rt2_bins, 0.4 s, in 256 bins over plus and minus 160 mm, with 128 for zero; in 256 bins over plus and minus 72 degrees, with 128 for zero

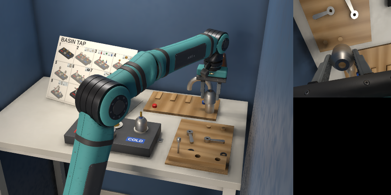R 749 -302 152, 0 0 -100, -3 100 0, 47. Camera -547 -460 837, 84 27 -47, 31 -95 0

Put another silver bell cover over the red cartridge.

0 76 184 133 128 128 128 170
